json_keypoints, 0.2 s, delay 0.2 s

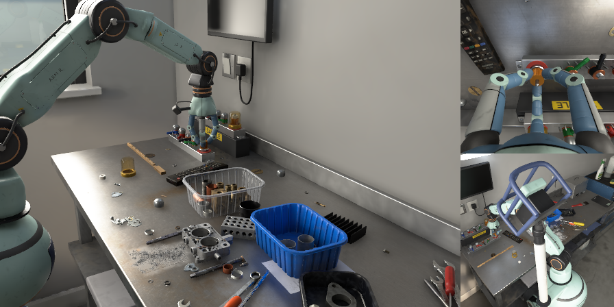R 562 135 61, 1 0 -100, 51 86 1, 19, tips 0 -16 147, 15 9 146, -17 9 146. Base. Camera -55 -1033 488, 49 80 -34, 85 -52 1
{"arm": {"points": [561.5, 134.6, 180.9, 552.5, 118.3, 60.8, 572.4, 152.1, 61.1], "thumb": [0.0, -16.3, 146.6], "index": [14.7, 8.9, 146.3], "middle": [-17.0, 9.3, 146.1]}, "base": [0.0, 0.0, 0.000]}

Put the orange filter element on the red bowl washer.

{"arm": {"points": [561.1, 133.7, 180.7, 549.9, 113.6, 60.5, 574.2, 155.0, 60.9], "thumb": [0.0, -20.3, 146.8], "index": [18.4, 11.2, 146.5], "middle": [-20.2, 11.4, 146.3]}, "base": [0.2, 0.0, 0.000]}
